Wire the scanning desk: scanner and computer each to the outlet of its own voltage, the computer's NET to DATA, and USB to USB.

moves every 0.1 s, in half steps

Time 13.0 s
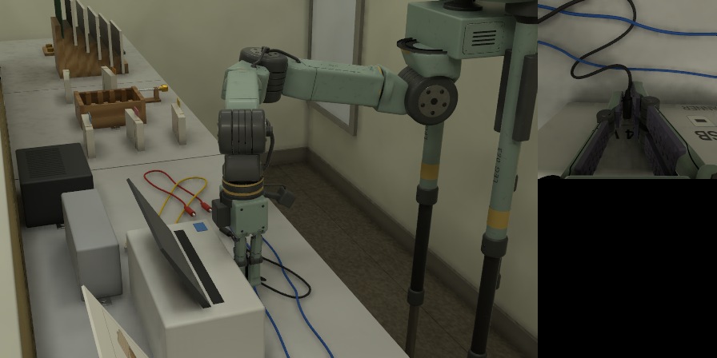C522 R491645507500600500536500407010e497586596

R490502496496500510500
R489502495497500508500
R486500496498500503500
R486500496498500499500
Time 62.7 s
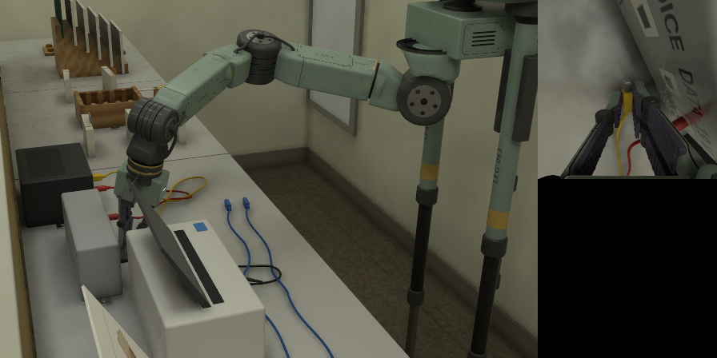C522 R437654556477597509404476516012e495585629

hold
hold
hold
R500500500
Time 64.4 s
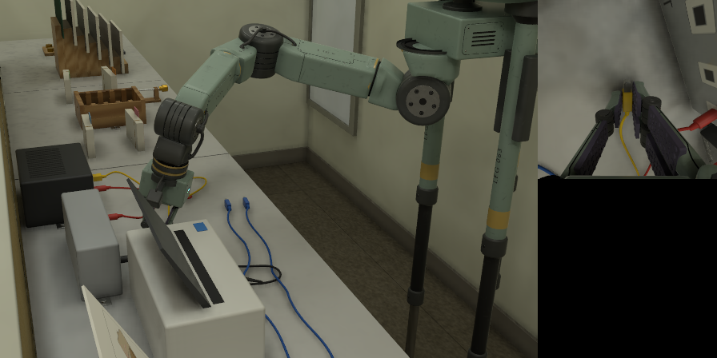C522 R448654555477597509404475516015e496583632

hold
hold
hold
R501492498
R505476496
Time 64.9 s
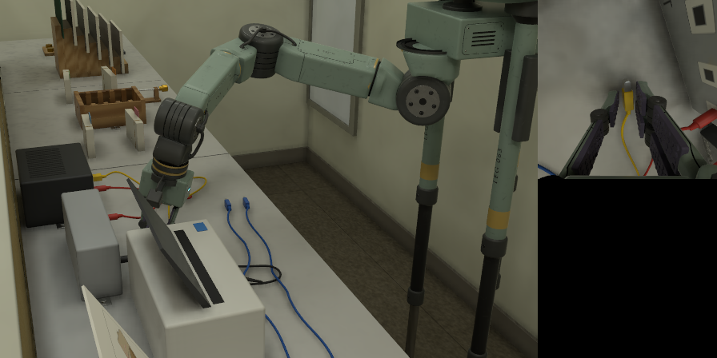C522 R448654555477597509404476516021e496583632

R512464500500500507500
R518466509499498521500
R520478517499498531496
R520494520500498533500
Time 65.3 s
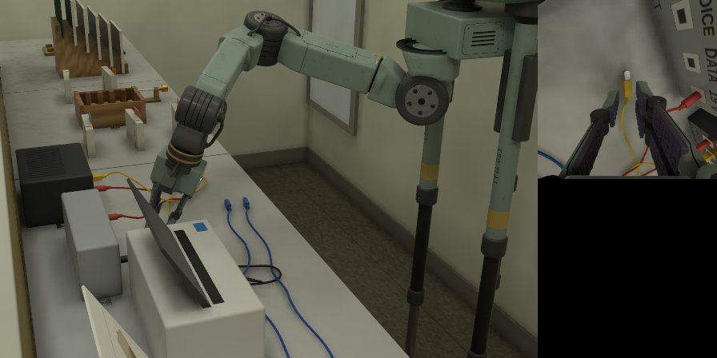C522 R451647556464593509408463515021e498576637

R515504514499498523500
R507504507500498512500
hold
hold
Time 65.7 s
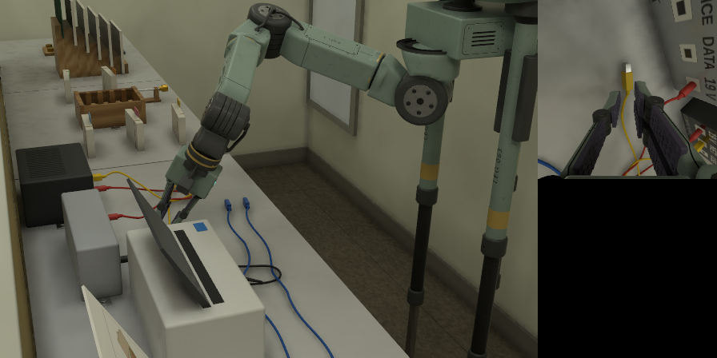C522 R453647558453588508413453514017e500574640

hold
hold
R494514501500492500500
R489526502500486500500
R491530504498488499500
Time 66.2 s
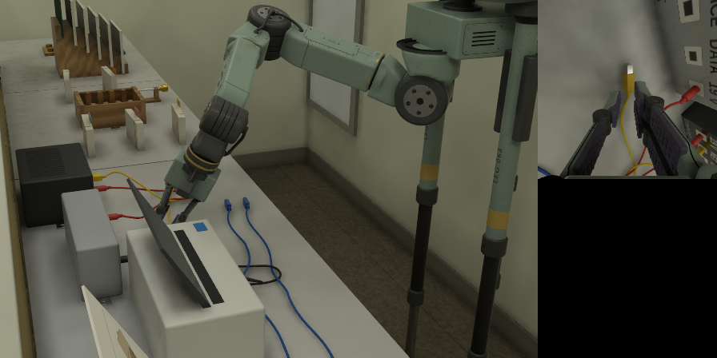C522 R452650559453588506412453510017e499575641

R496522502
R500516500
R498512499
R494506501
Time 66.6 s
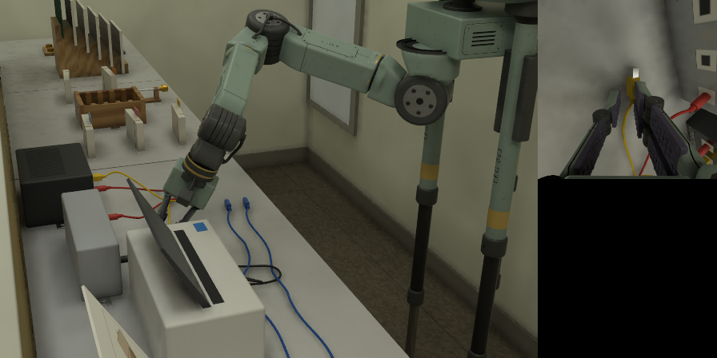C522 R451654559453588504412453508017e499577642

R492504502
R487504501501500498500
R487506501500500496500
R489508502502500494500
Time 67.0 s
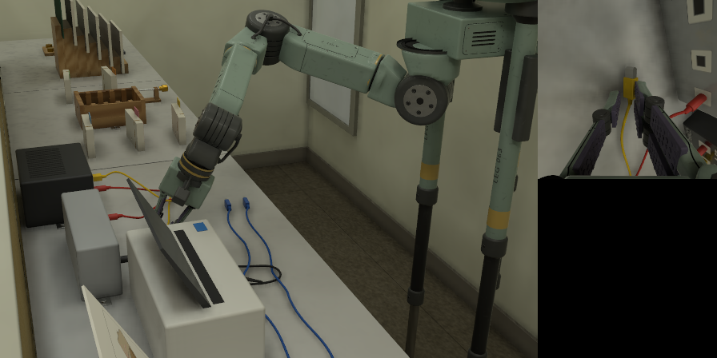C522 R450654559453588504412453508018e499578642

R491508504500500493500
R492510502500500486500
R492510502500500478500
R490510501499502471500
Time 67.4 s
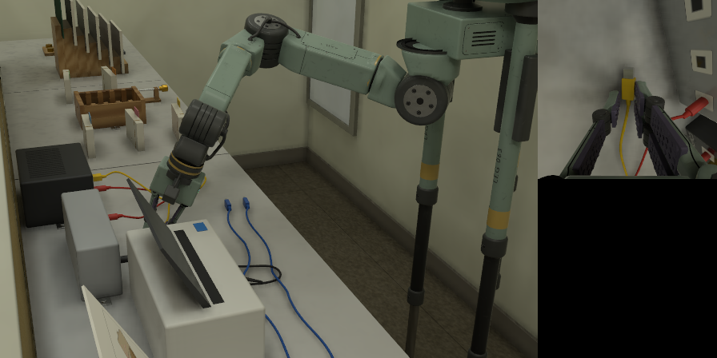C522 R447655559462593503408462508017e498580641

R488508500498500470500
R490504501496500476500
R494502501497500486500
R496500500499500494500
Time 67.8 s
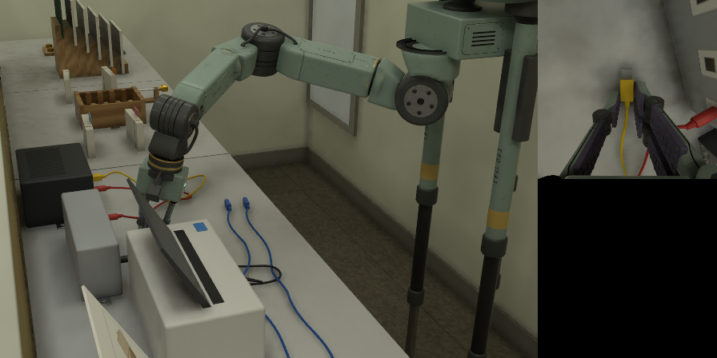C522 R445655559478598502403478509017e497584639

hold
hold
R500500500500500500483
hold
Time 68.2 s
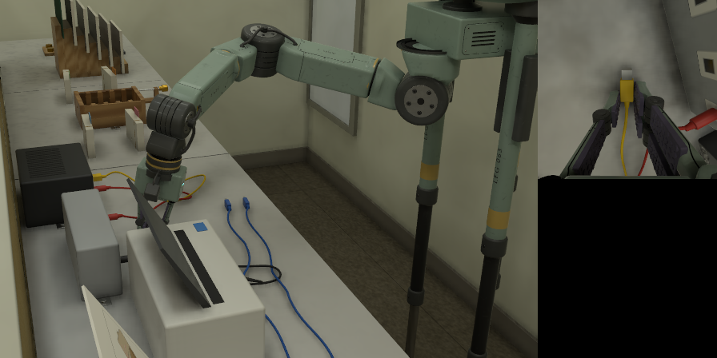C522 R445655559480598501403479509017e497584639

hold
hold
hold
hold
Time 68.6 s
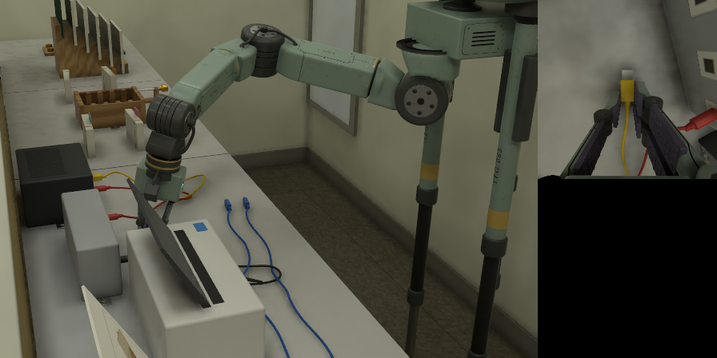C522 R445655559480598501403480509015e497584639

R500498500
R502486501500500493500
R502470501500500486500
R500452500499500480500
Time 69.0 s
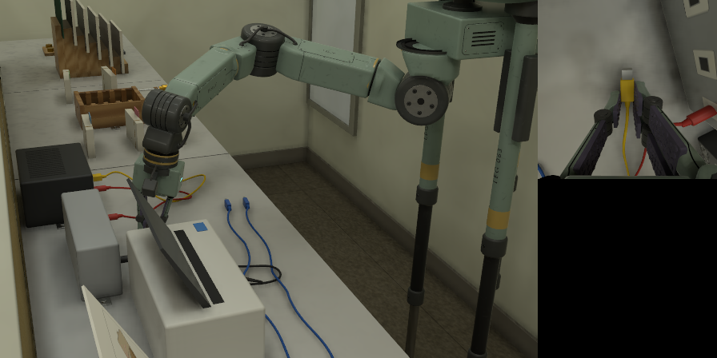C522 R445652559484599501402484509015e497584638

R501442498499500480500
R503458499499500487500
hold
hold
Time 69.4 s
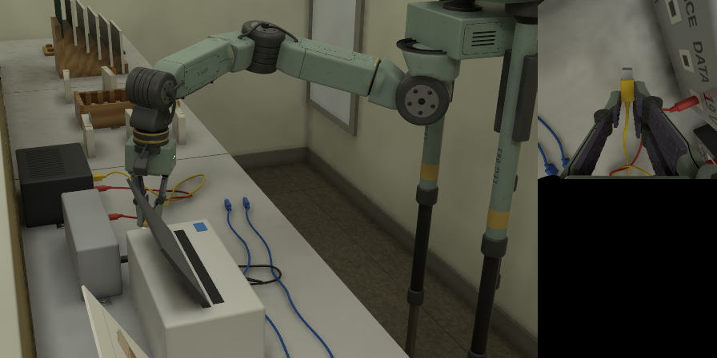C522 R446644559494600500401494509015e497582636

hold
R498490499496520500500
R499480497490542501500
R502478497487550501500
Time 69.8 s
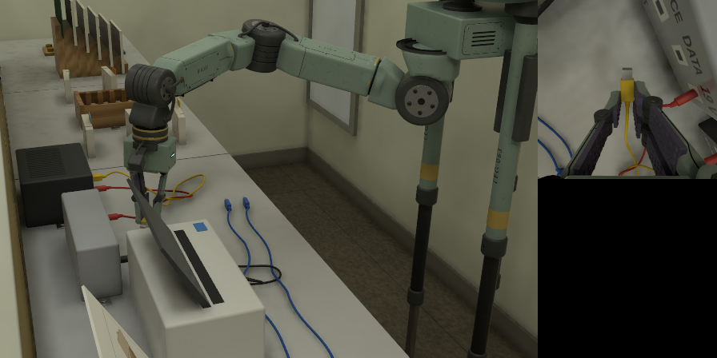C522 R445642559494600498403494524015e497581637

R503484495485550502500
R500490493485550505500
R500494493487550506500
R501500491487550506500
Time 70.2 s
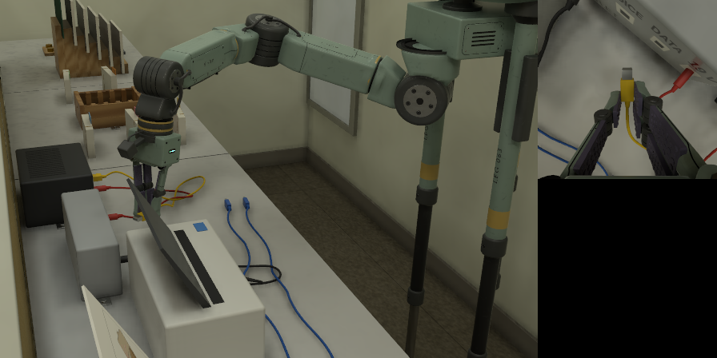C522 R446640558488599491419496558015e499579641

R497506493487550506500e503502514
R495514492487552509500
R494516491489552510500
R491516492491550511500
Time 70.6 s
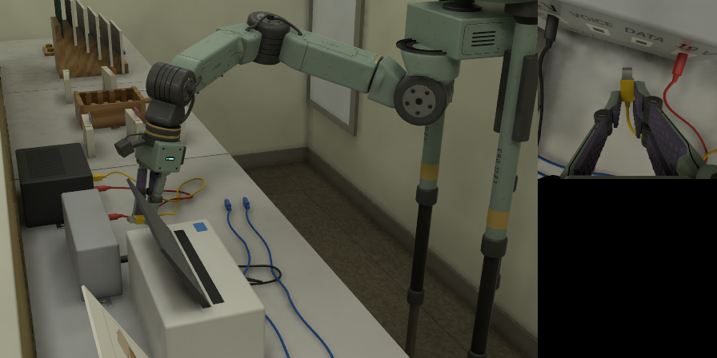C522 R445642556480597488443498582015e499578644

R487518494492546512500
R493512496496528507500
R497504498
R500498500500502500500
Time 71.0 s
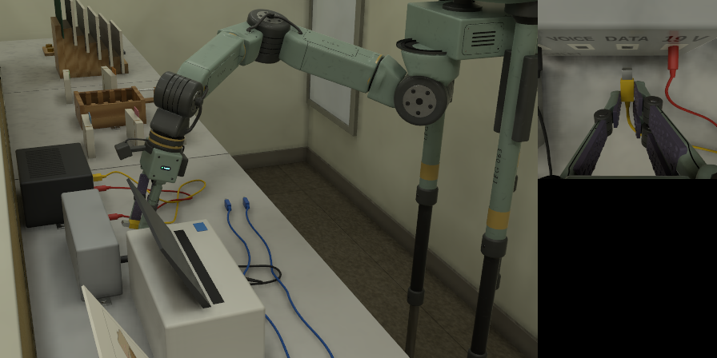C522 R443644555471595490466499594015e499577642

hold
hold
R492500497503500488500
R486500496507502478500
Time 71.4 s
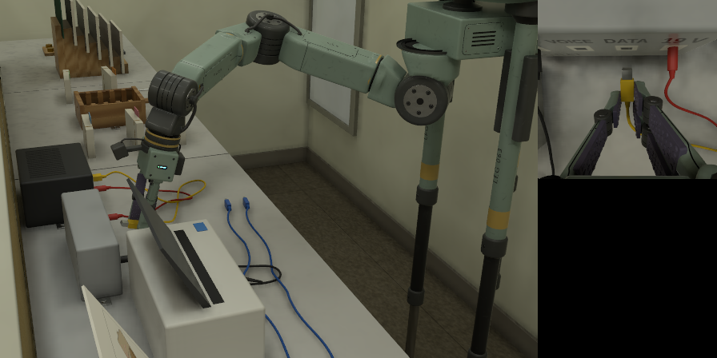C522 R442644555477597492467500594015e499578641

R483502494508502472500
R483502494509500475500
R483500494509500475500
R484500492511500476500
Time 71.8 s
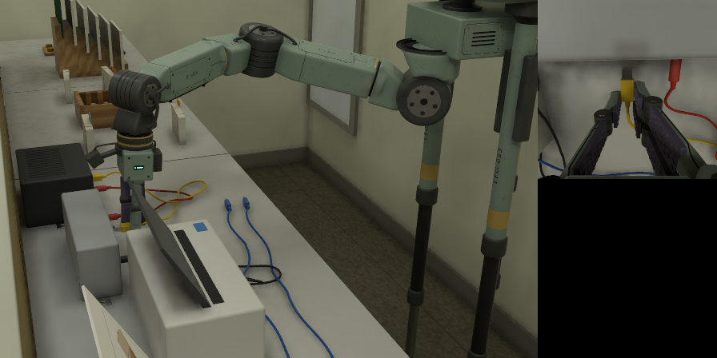C522 R439644554496600498468500595015e495582629

R487500494507500485500
R492500497
R493500500
R492500497
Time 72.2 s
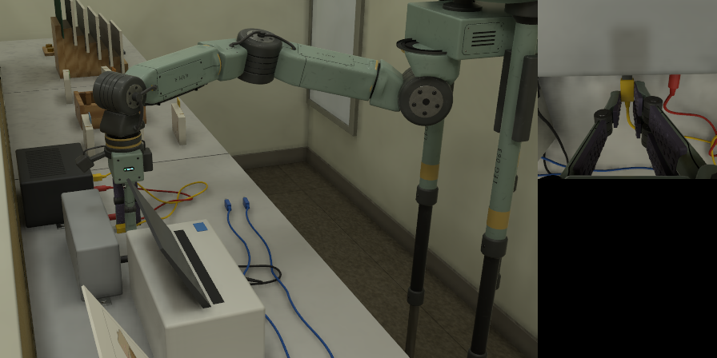C522 R437644553500600501468500595015e495583622

R490500496501500498500
R489498495
R485500493
R481500493499500502500
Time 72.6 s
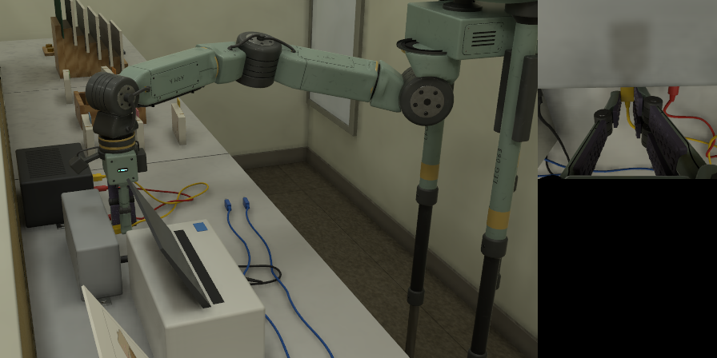C522 R435644552502600501467499595015e494584618

R484500495498500503500
R484502495496500510500
R486502496495500511500
R489502495496500510500
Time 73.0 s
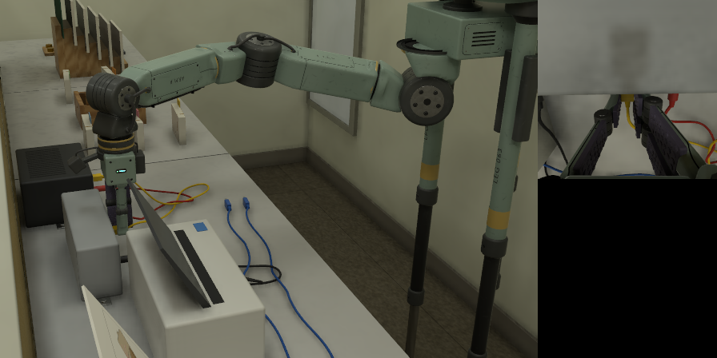C522 R433645552498600500467500595015e494584619

R490500496498500503500
R490498496501500498500
R489498495
R490498496499500502500
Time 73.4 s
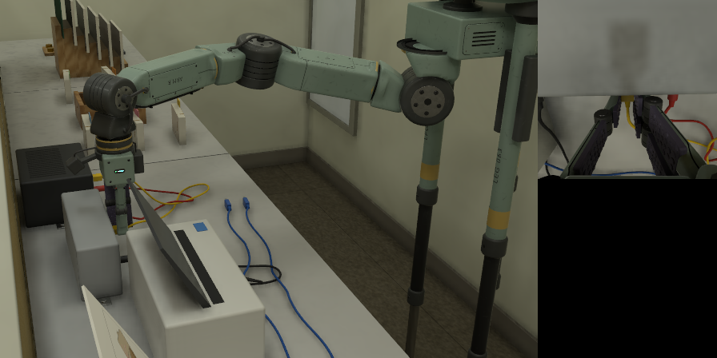C522 R433645551500600501467499595015e494585617

R496498500499500502500
R502498501
R503498502
hold
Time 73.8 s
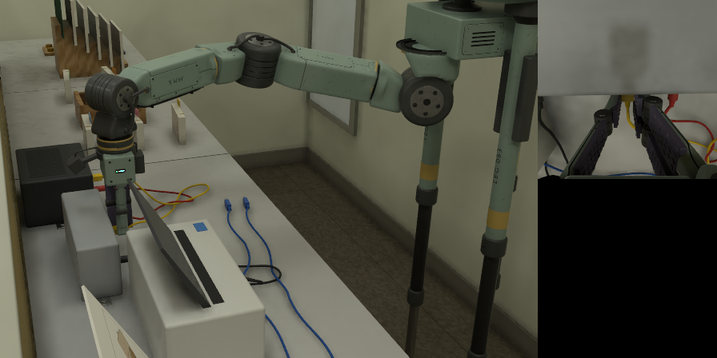C522 R433645551499600500467499595015e494584618

hold
R502498501499500497512
hold
R502498501500500500500
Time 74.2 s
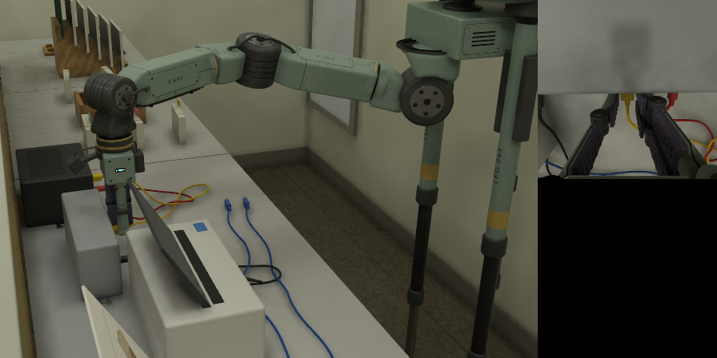C522 R434644552501600500467500595025e494584618

hold
R500498500
R503484499
R504464500
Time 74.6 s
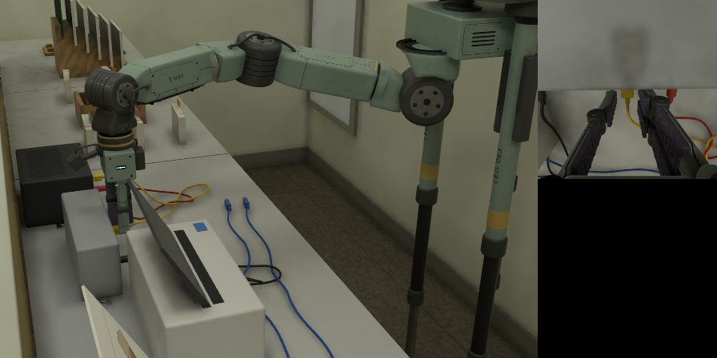C522 R434642552500600500467500595027e494584618

R510446504
R513440506
R510458504
R504486500
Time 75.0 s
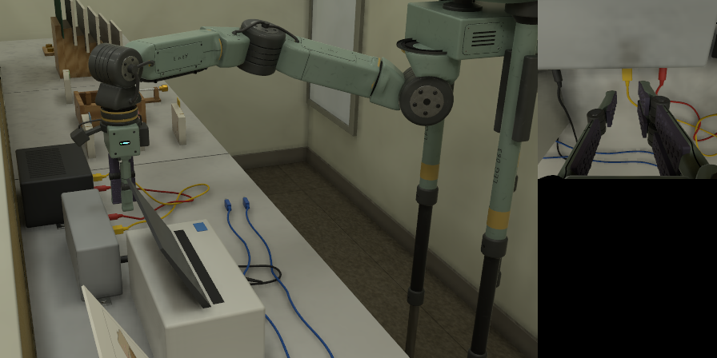C522 R436632552500600500467500595027e496578620

R500502500
hold
hold
R499500502
R500500504 B500502500
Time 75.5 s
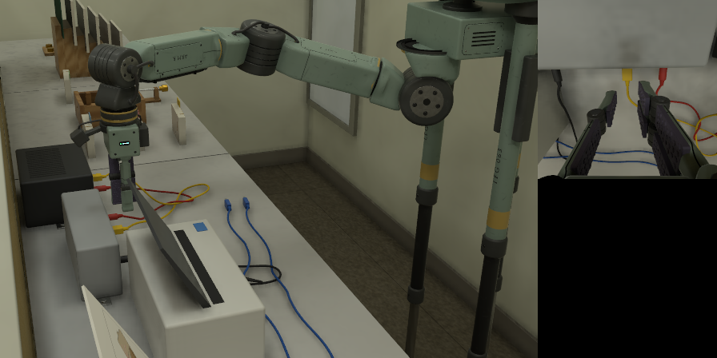C522 R436632553500600500467500595027e496578620

R498500506 B500503500
R498500506 B500504500
R496500510 B501505500
R497500512 B501506500
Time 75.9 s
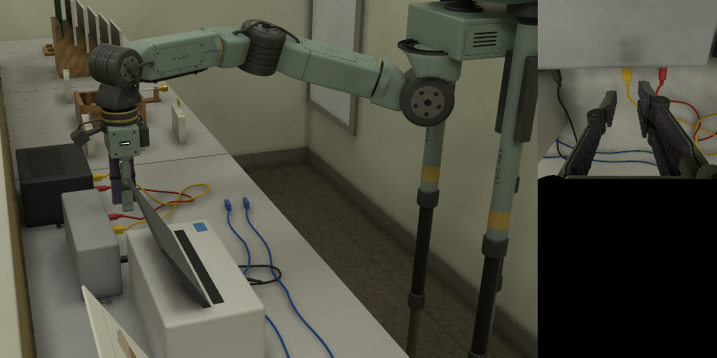C522 R436632553500600500467500595027e496578619

R497500512 B501507500
R496500514 B500508500
R495500518 B500510500
R495500518 B501510500
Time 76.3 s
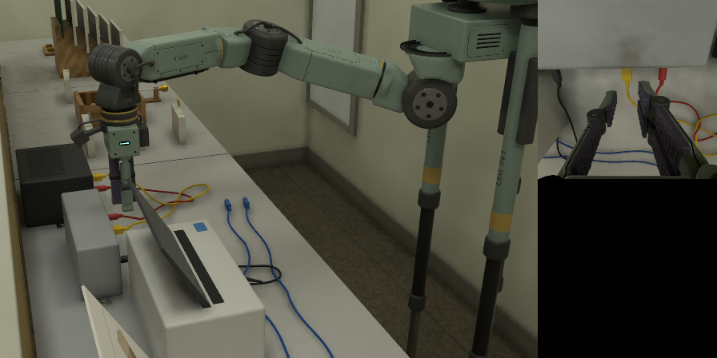C522 R436632553500600500467500595027e497578618

R494500520 B501511500
R493500522 B501512500
R494500525 B501513499
R494500525 B501513500
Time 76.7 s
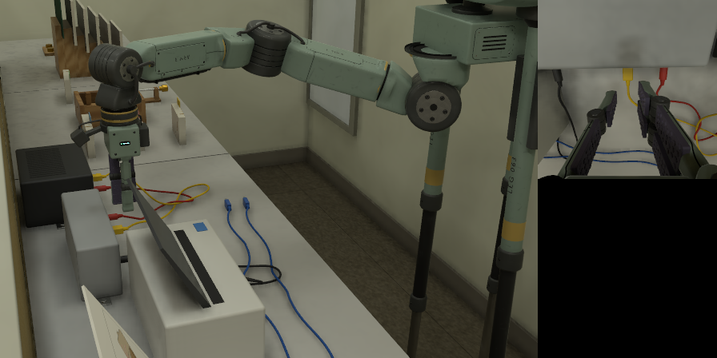C522 R436632552500600500467500595027e499578617

R492502528 B501514500
R493500526 B501515500
R492500528 B502516500
R491500530 B502516500
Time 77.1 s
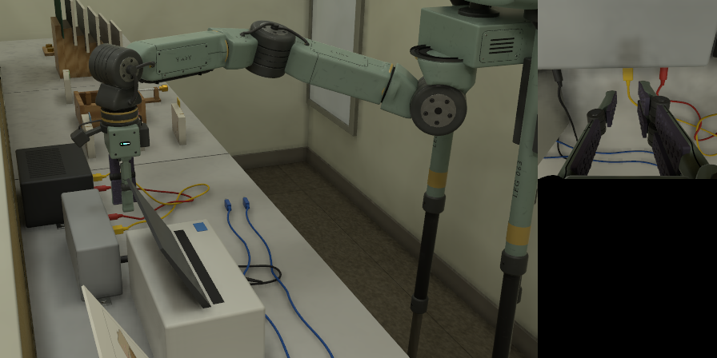C522 R436632552500600500467500595027e501578615

R491500530 B501516500
R492500531 B501517499
R494500532 B501517499
R492500531 B502517500
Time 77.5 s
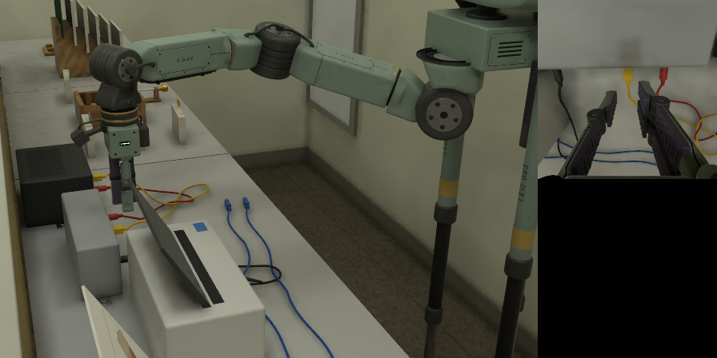C522 R436632552500600500468500595027e504578612

R491500532 B502517500
R490500531500498500500 B501518500
R491500532 B501518500
R491500532 B501517500
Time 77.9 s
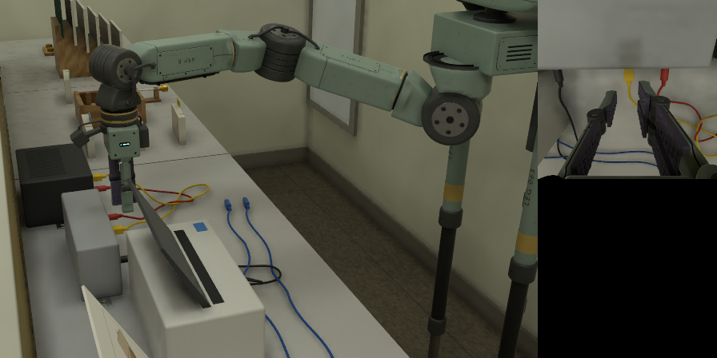C522 R436633552500600500467500594027e506578608

R492500531 B502517500
R491500532 B502517500
R492500531 B501517500
R493500526 B501516500
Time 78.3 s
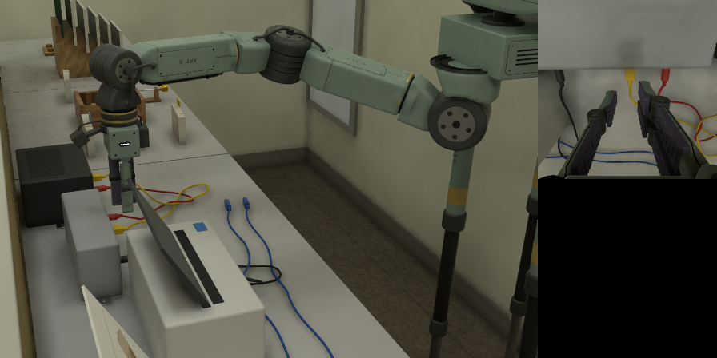C522 R436633551500600500467500594027e509578605

R491500530 B501515499
R492500528 B501515499
R493500526 B501514500
R494498525 B501513500
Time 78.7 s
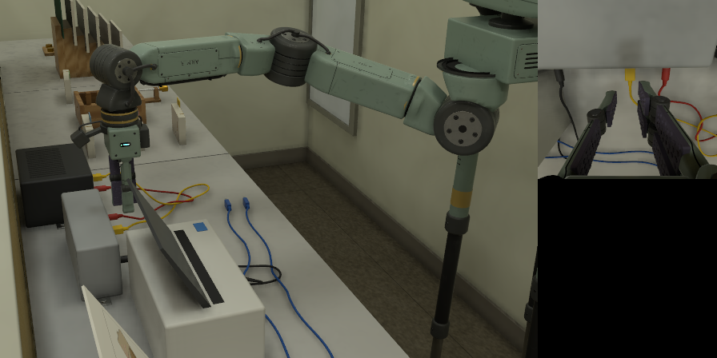C522 R436633552500600500467500594027e511578601

R492500523 B501513500
R492502523 B501512500
R494500520 B501511500
R495500518 B501510500
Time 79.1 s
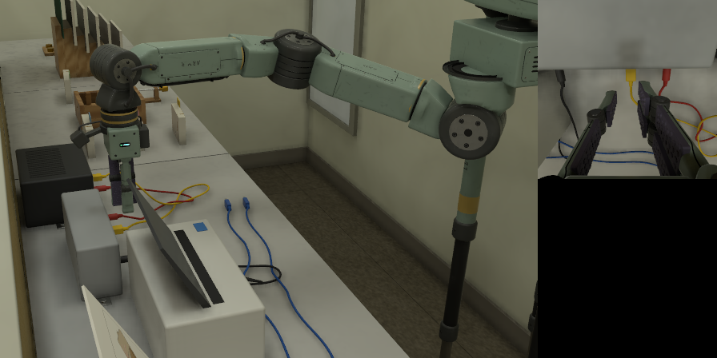C522 R436633551500600500467500594027e513579598

R495500518 B501510500
R496500514 B501509500
R496500514 B501508500
R497500512 B500506500
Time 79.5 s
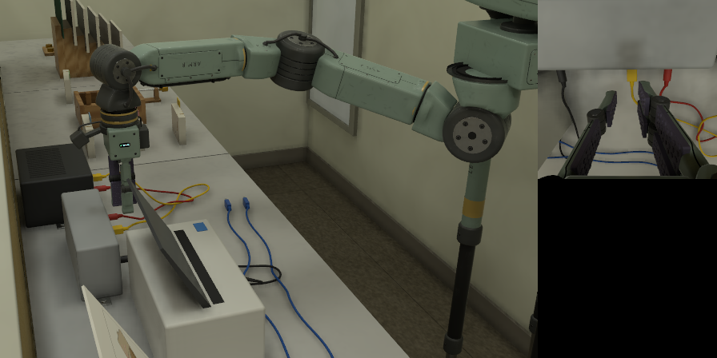C522 R436633551500600500467500594027e514579595

R498500511 B500505500
R498500506 B500504500
R498500503
R499500502 B500501500
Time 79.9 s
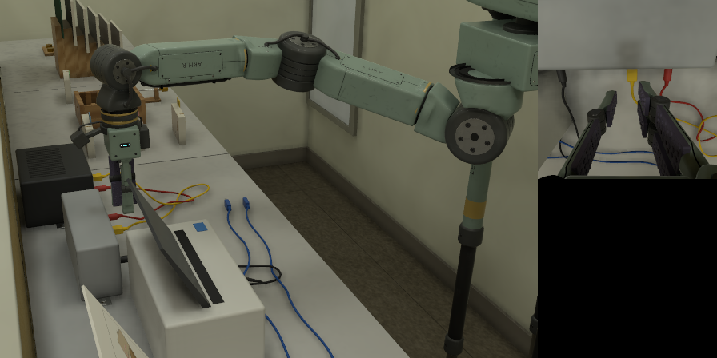C522 R436633551500600500467500594027e515579594

hold
hold
R502498501500498500500
R516486512503486502500
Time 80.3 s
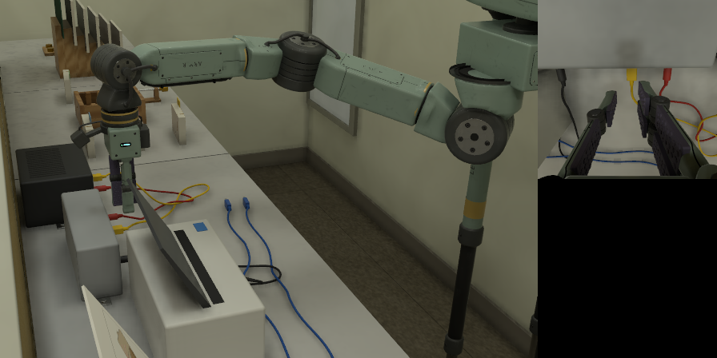C522 R437632551500600500466500594027e515579594

R530476524510472504490
R542478534511464505500
R548488540511462505500
R553498548510464506500
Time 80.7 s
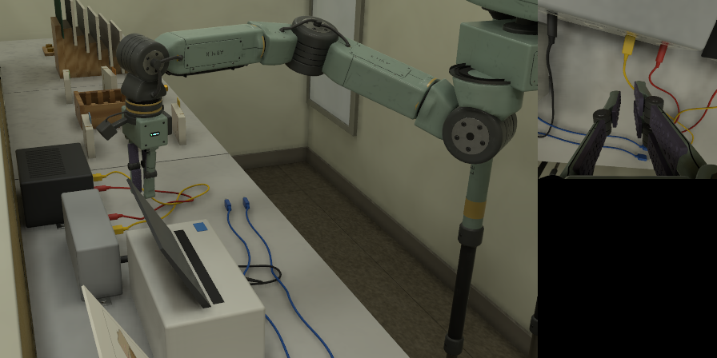C522 R446629559494600508443490581017e521574605

R554504549508464505500
R554506549507464507500
R558510551507464507500
R558510551507466507500e555516573
